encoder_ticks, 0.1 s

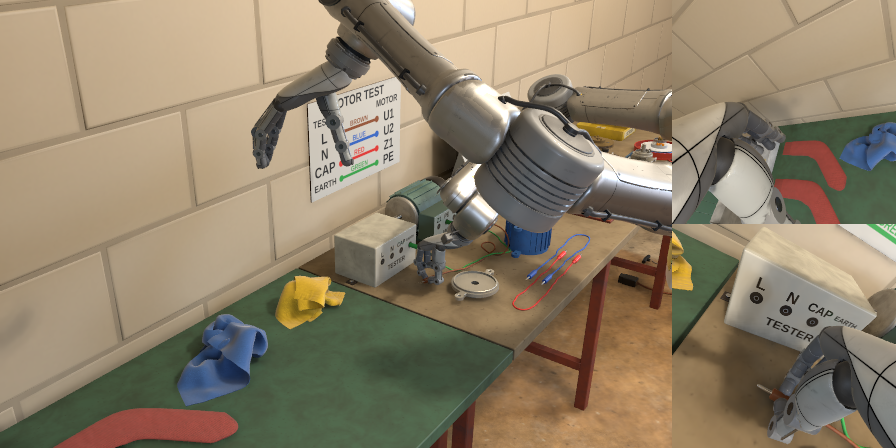R joints 81 39 -102 90 -136 61 -63, 655 -118 12, 5 11 -99, 92 -39 0, 0, tips 18 42 122, 19 62 123, 7 48 69, -11 45 61. L joints 94 89 -61 87 -100 91 -136, 612 453 511, 0 0 -100, -89 -46 0, 104, tips 9 10 133, 25 -112 135, 6 -113 135, -11 -113 131. Torso joints 810. Camera 64 1250 833, 48 -77 -41, -85 -52 -2
2970,2488,882,3075,499,2739,1329,0,18,42,122,19,62,123,7,48,69,-11,45,61,3112,3064,1356,3036,906,3085,505,104,9,10,133,25,-112,135,6,-113,135,-11,-113,131,810

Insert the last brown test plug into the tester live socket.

3005,2503,897,3102,541,2779,1331,0,22,74,103,26,31,101,7,48,68,-11,46,60,3112,3065,1356,3037,907,3085,505,104,9,10,133,25,-112,135,6,-113,135,-11,-113,131,810
